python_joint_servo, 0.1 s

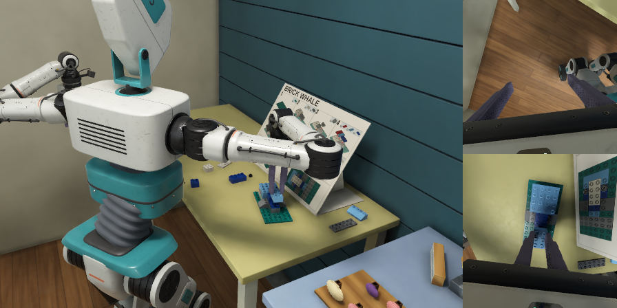R joints 92 84 -95 128 -92 87 6, 331 -352 874, 0 0 -100, 61 -79 0, 24. L joints 114 111 -88 134 -79 113 -155, 220 440 973, 0 0 -100, 0 -100 0, 128. Torso joints 322. Base. Camera -715 -742 1569, 78 42 -45, 48 -88 1
right.servo_j([1.599, 1.465, -1.653, 2.235, -1.600, 1.526, 0.113])
right.gripper.move(0.024)
left.servo_j([1.988, 1.946, -1.534, 2.340, -1.373, 1.980, -2.708])
left.gripper.move(0.128)
torso.move(0.322)
base.move(0.000, 0.000, 0.000)

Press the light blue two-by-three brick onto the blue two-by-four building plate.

right.servo_j([1.597, 1.467, -1.655, 2.241, -1.607, 1.523, 0.121])
right.gripper.move(0.000)
